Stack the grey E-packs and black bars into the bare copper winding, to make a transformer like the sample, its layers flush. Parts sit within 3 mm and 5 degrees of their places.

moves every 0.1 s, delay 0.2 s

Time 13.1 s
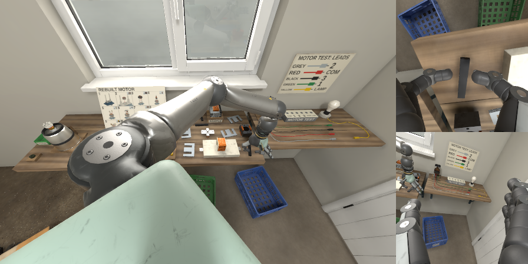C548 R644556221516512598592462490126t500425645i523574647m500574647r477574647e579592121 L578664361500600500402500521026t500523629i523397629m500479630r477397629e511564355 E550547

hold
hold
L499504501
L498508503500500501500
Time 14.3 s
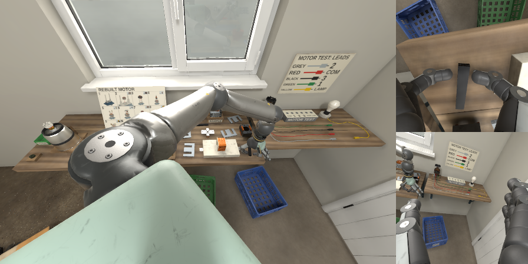C548 R644556221516512598592462490126t500425645i523574647m500574647r477574647e579592121 L578671362499600500402499521026t500523629i523397629m500479630r477397629e512568353 E550547

hold
L498500500
L498501500t500497500m500503500
L498502500t500495500m500505500
L498502500
L499503500m500504501
Lt500497500m500504501
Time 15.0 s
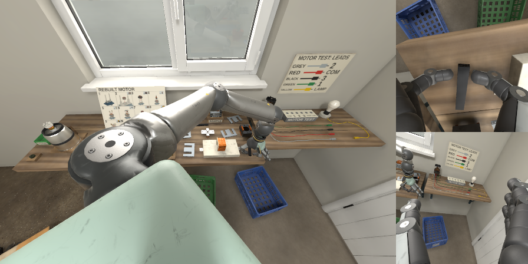C548 R644556221516512598592462490126t500425645i523574647m500574647r477574647e579592121 L578671362499600500402499521024t500522629i523397629m500480630r477397629e512568353 E550547

Lm500504501
L498502500t500497500m500504500
Lt500501500m500500501
Lt500496498i500503502m500508496r500503502
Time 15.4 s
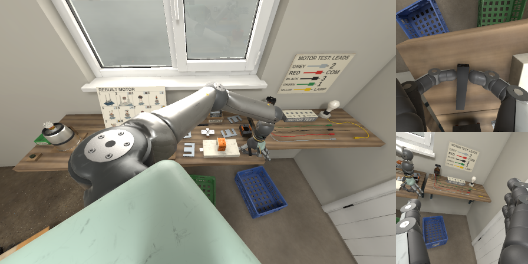C548 R644556221516512598592462490126t500425645i523574647m500574647r477574647e579592122 L578671362499600500402499521014t500518629i523397629m500486630r477397629e513568353 E550547

Lt500490494i500506505m500516490r500506505
Lt500486492i500506505m500522486r500506505
L499495500i500506505m500520487r500506505
L499488499t500486493i500506505m500521487r500506505
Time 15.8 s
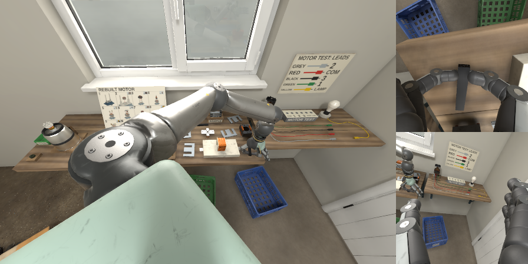C548 R644556221516512598592462490126t500425645i523574647m500574647r477574647e579592121 L578671362499600500402499521011t500517628i523400631m500488629r477400631e512568353 E550547

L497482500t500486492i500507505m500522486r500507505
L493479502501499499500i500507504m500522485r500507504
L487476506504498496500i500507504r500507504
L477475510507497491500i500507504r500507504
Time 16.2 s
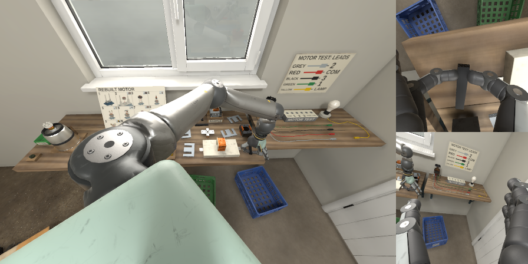C548 R644556221516512598592462490126t500425645i523574647m500574647r477574647e579592121 L577666362499600500402499521010t500516628i523408638m500488630r477408638e511566354 E550547

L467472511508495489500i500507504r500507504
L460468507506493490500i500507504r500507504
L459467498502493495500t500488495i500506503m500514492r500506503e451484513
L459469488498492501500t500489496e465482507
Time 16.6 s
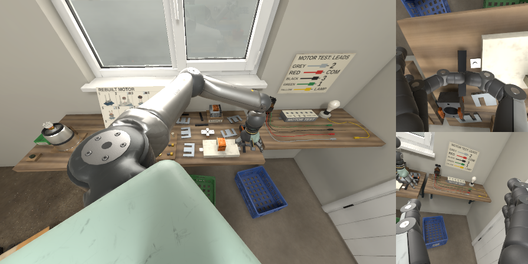C548 R644555221516512598592462490126t500425645i523574647m500574647r477574647e579592121 L567655366512599511402510515000t500511625i523417643m500497625r477417643e493560364 E550547

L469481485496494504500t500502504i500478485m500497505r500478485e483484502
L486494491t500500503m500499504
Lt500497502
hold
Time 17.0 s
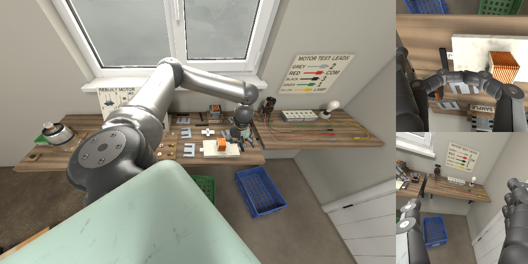C548 R644556221516512598592462490126t500425645i523574647m500574647r477574647e580592121 L553645362511599510401511506000t500509627i523417643m500496627r477417643e476554368 E550547

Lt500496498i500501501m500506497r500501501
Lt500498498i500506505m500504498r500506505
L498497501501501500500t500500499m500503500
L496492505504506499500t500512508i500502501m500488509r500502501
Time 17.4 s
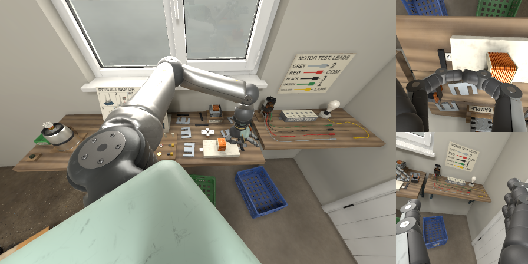C548 R644556221516512598592462490126t500425645i523574647m500574647r477574647e579592121 L552645362510599509401510505000t500509629i523399631m500495631r477399631e476553367 E550547

L494489510508512499500t500537516i500496497m500463516r500496497e493486500
L491489516512518499500t500549515i500494495m500444514r500494495e489484500
L490490521515523498500t500545509e482489500
L489492521516524498500t500530501m500472500
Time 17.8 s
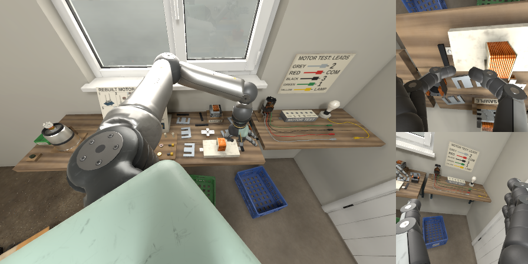C548 R644556221516512598592462490126t500425645i523574647m500574647r477574647e579592121 L551642364512598515402510515018t500519637i523402633m500483640r477402633e474550368 E550547

L488492522517524498500t500516499i500497498r500497498
L488491522516524500500
L487491522516525503500i500498498r500498498
L487490522516524506500
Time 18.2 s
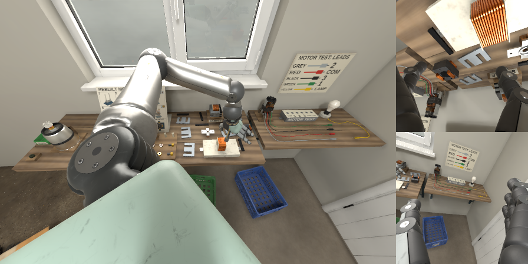C548 R644555221516512598592462490126t500425645i523574647m500574647r477574647e580592121 L547637375524591533416503554110t500564646i523399630m500437647r477399630e463547368 E550547

L486490522515523508500
L486490523515524509500
L485491522515523510500
L485493522514523512500
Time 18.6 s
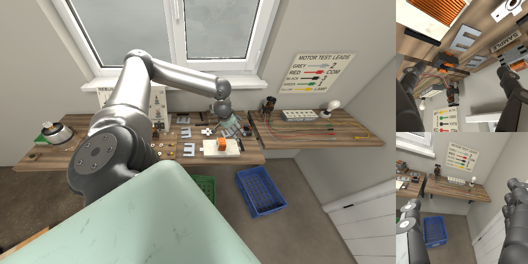C548 R644555221516512598592462490126t500425645i523574647m500574647r477574647e580592121 L541633385530585544442480579111t500565645i523397629m500436647r477397629e452548367 E550547

L485495521512523515500
L485496521512522516500
L484498521512522516500
L484500520511523516500
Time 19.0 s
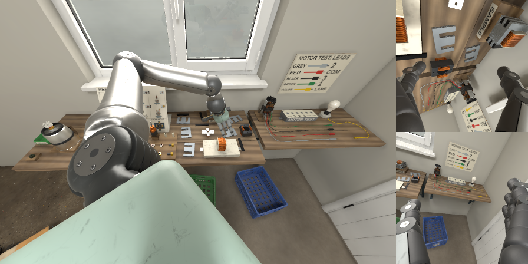C548 R644555221516512598592462490126t500425645i523574647m500574647r477574647e580592121 L536630394531582549474458587112t500566645i523397629m500436647r477397629e443549365 E550547

L483502520511522516500
L482505520510522517500
L483509519508522518500
L483511519508522519500e497498498
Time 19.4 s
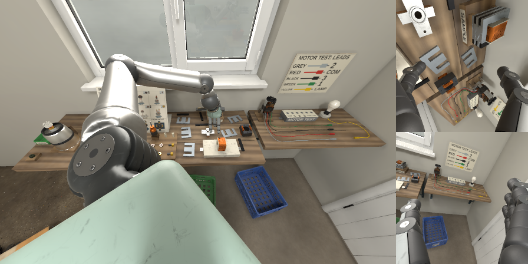C548 R644555221516512598592462490126t500425645i523574647m500574647r477574647e580592121 L528631405528580554520441578112t500566645i523397629m500436647r477397629e438550363 E550547

L482512519508522519500
L482513517508522518500
L480515517507522519500
L480514518506522518500e494509499
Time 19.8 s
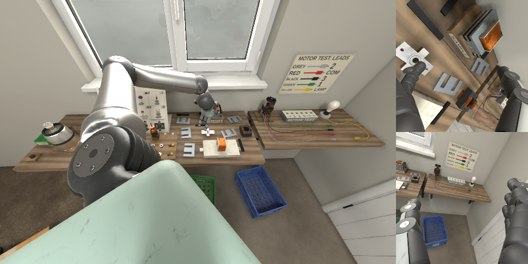C548 R644556221516512598592462490126t500425645i523574647m500574647r477574647e580592121 L521637413523581555560444557112t500566645i523397629m500436647r477397629e435551363 E550547

L480515518506522518500e494510498
L478517517505523519500
L479515517505523519500
L478515516505523519500
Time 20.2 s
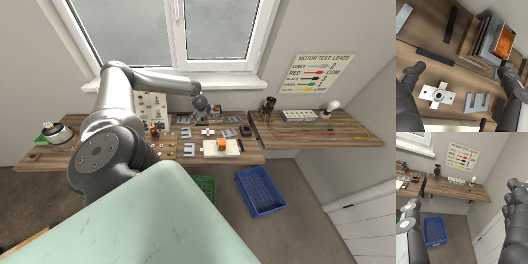C548 R644556221516512598592462490126t500425645i523574647m500574647r477574647e580592121 L512644421519581555588461528112t500566645i523397629m500436647r477397629e433554362 E550547

L477515515505523518500
L476515515506523517500
L477515514506523517500e493507497
L478514513505522516500e493509496
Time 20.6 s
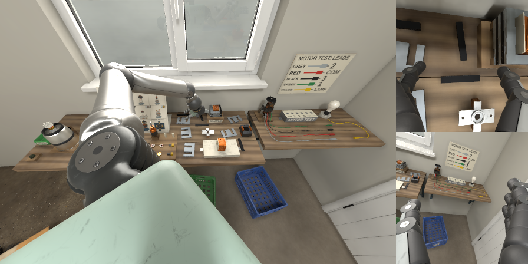C548 R644556221516512598592462490126t500425645i523574647m500574647r477574647e580592121 L503651429515582556599487492112t500566645i523397629m500436647r477397629e431556361 E550547

L480514512504520514500
L486513509503514510500
L493511504502508506500
L497505501
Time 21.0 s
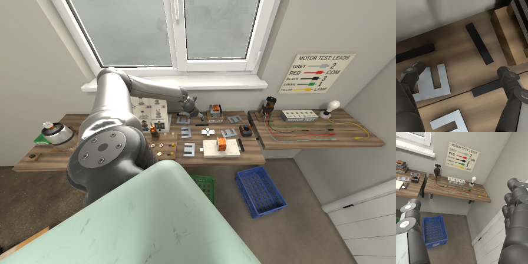C548 R644555221516512598592462490126t500425645i523574647m500574647r477574647e580592121 L495657434514581557593509464112t500566645i523397629m500436647r477397629e428559360 E550547

hold
hold
hold
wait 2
L500500499
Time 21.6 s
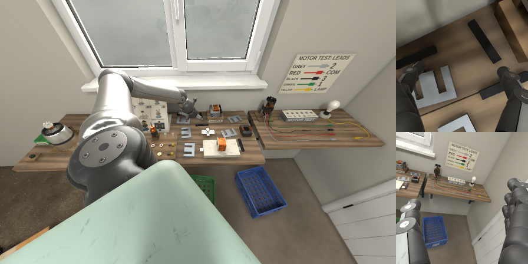C548 R644555221516512598592462490126t500425645i523574647m500574647r477574647e580592121 L493660436514581557590514458112t500566645i523397629m500436647r477397629e429559360 E550547

hold
L500499499
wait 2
L499501499
L499505497501499500500
L499509495
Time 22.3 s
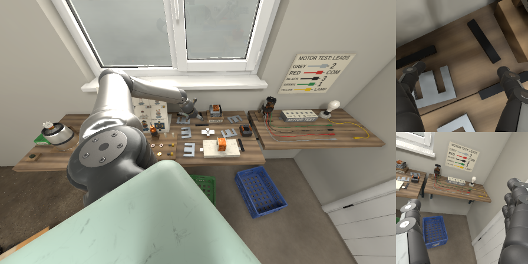C548 R644555221516512598592462490126t500425645i523574647m500574647r477574647e580592121 L493660435514581557590514458112t500566645i523397629m500436647r477397629e429559360 E550547

L500509496
L500507497
L499504494
L499502488
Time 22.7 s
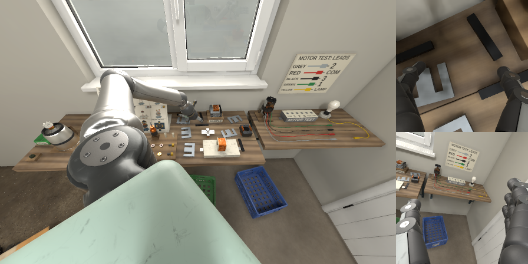C548 R644555221516512598592462490126t500425645i523574647m500574647r477574647e580592121 L493663434513580558590515459112t500566645i523397629m500436647r477397629e430560360 E550547

L499501481
L500501477
L500501479t500500499
L500501483
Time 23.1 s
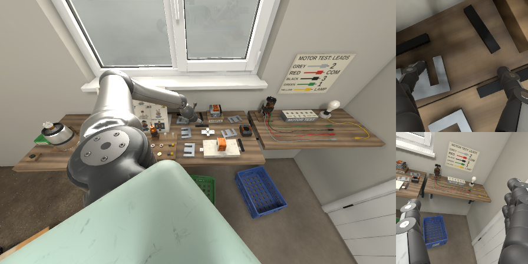C548 R644555221516512598592462490126t500425645i523574647m500574647r477574647e580592121 L493665430514580558590514459112t500565645i523397629m500436647r477397629e429560360 E550547

L500501490
hold
Lt500502500
hold
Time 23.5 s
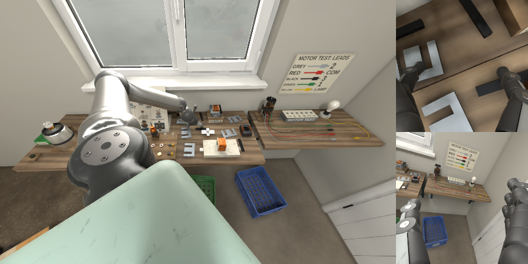C548 R644556221516512598592462490126t500425645i523574647m500574647r477574647e580592121 L494665423514580558590514459111t500565645i523397629m500436647r477397629e426560359 E550547

L499497500500500500500t500498500m500502500
L500490501500500501500t500494500m500506500
L501485503499499500500t500490500m500509500
L501487503497495497500t500489500m500510500
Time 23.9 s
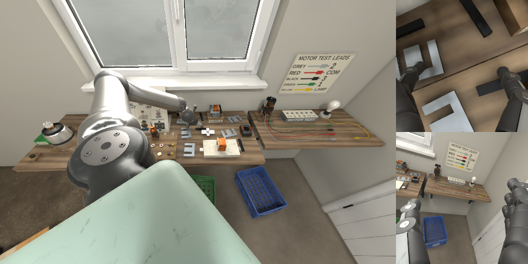C548 R644556221516512598592462490126t500425645i523574647m500574647r477574647e580592121 L493664423514580558590514459109t500564645i523397629m500437647r477397629e426560358 E550547

L502492504495489495500m500511500
L504495505493485492500t500494500m500511500
L505497505491482490500t500495500m500512495
L505497505490480490500t500494500m500512491
